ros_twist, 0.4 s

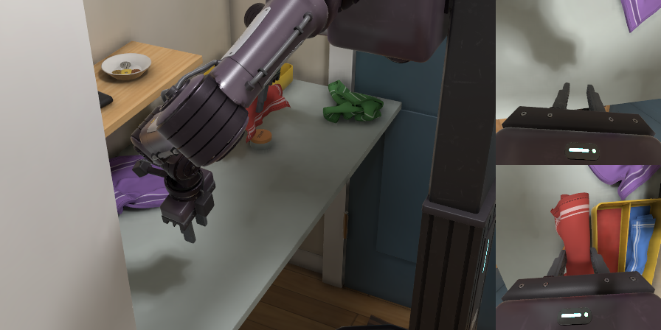R 452 -197 129, 13 12 -98, 99 0 13, 44. L 325 252 113, 8 -26 -96, -3 -97 26, 33. Base. Camera -323 1167 995, 42 -72 -55, -88 -48 -3

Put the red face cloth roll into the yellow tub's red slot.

right_twist: {linear: {x: 0.165, y: -0.060, z: -0.014}, angular: {x: 0.01, y: 0.00, z: 0.01}}
right_gripper: {position: 0.042}
left_twist: {linear: {x: 0.000, y: 0.000, z: 0.000}, angular: {x: 0.00, y: 0.00, z: 0.00}}
left_gripper: {position: 0.033}
cmd_vel: {linear: {x: 0.000, y: 0.000}, angular: {z: 0.000}}
